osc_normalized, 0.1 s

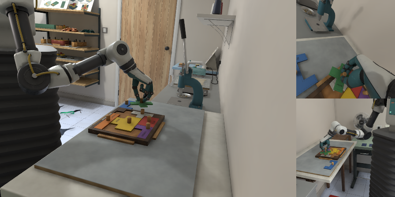R 438 -369 934, 1 0 -100, 93 -36 1, 7, tips 15 35 125, 24 57 126, 6 58 125, -10 42 57, -22 42 52. Base. Camera 11 -1118 1204, 50 81 -30, 86 -50 8

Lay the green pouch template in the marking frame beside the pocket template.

[-0.093, 0.013, 0.000, 0.007, 0.003, -0.183, 1.00, 0.000, 0.000, 0.000, 0.000, 0.000, 0.000, 0.000, 0.000, 0.000, 0.000, 0.000, 0.000, 0.000, 0.000, 0.000, 0.000, 0.000, 0.000]
